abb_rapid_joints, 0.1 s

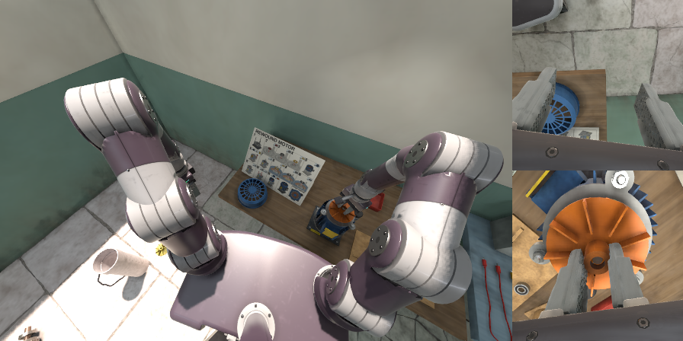R joints 13 21 32 106 0 20 33, 387 -265 227, 0 0 -100, 73 68 0, 25. L joints 42 10 20 126 1 24 -71, 270 378 298, 1 0 -100, 47 88 0, 80. Torso joints 853. Base. Camera 11 20 918, 55 16 -82, 27 -96 0
T_ROB_R: MoveAbsJ [13.2,21.2,31.8,106.2,0.2,20.5,33.4], vmax, fine, tool0;
T_ROB_R: g_MoveTo 24.8;
T_ROB_L: MoveAbsJ [42.5,9.8,20.0,125.5,0.8,24.4,-71.4], vmax, fine, tool0;
T_ROB_L: g_MoveTo 80.0;
Set_torso [852.8];
Set_base [0.0,0.0,0.0];

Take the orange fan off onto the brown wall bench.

T_ROB_R: MoveAbsJ [13.2,21.1,31.6,106.3,0.2,20.8,33.5], vmax, fine, tool0;
T_ROB_R: g_MoveTo 18.0;
